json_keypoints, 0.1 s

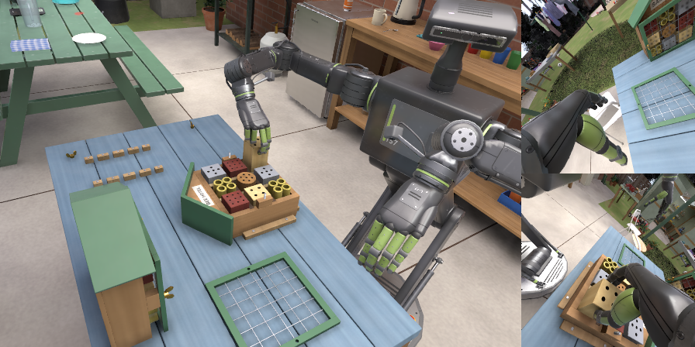R 325 -352 155, 0 2 -100, 22 98 2, 52, tips 17 14 125, 22 80 126, 4 80 126, -10 40 66, -22 39 60. L 501 161 267, 0 0 -100, -100 0 0, 96, tips 15 12 123, 21 -106 124, 4 -106 125, -13 -107 122, -28 -104 102. Base. Camera 1025 323 771, -59 -55 -60, -72 69 8
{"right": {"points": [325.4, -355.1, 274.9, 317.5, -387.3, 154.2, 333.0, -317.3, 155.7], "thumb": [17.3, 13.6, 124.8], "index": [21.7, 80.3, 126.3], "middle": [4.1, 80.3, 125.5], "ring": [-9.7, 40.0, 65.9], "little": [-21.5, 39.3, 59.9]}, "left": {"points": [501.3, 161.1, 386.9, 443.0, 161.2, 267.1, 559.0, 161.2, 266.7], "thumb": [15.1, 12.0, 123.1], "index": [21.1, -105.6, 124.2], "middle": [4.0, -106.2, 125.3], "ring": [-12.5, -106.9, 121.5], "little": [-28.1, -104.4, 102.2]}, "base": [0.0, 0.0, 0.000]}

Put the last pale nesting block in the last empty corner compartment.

{"right": {"points": [325.4, -355.8, 258.7, 319.1, -380.8, 138.1, 331.4, -325.4, 139.3], "thumb": [17.5, 23.4, 123.8], "index": [21.6, 74.6, 125.4], "middle": [4.2, 75.5, 124.6], "little": [-21.4, 39.3, 60.0]}, "left": {"points": [501.2, 161.1, 387.0, 442.8, 161.1, 267.2, 558.8, 161.2, 266.8]}, "base": [-0.1, -0.2, 0.000]}
